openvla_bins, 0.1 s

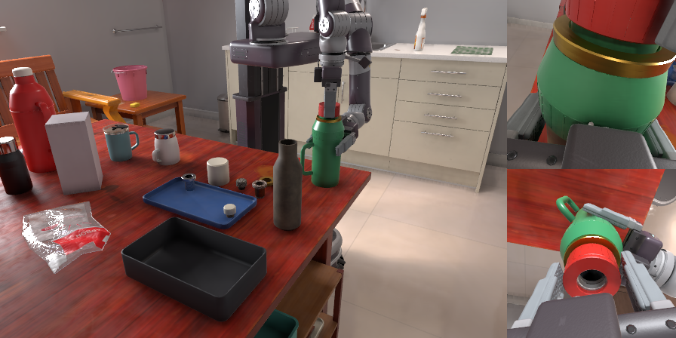R 213 -169 1042, 2 91 42, 16 -41 90, 69. L 206 -66 1074, -63 52 -58, -76 -25 60, 86. Base. Camera 1252, -3 -91 -41

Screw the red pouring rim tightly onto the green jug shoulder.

128 128 128 127 94 113 187 128 128 128 128 128 128 198 128 128 128
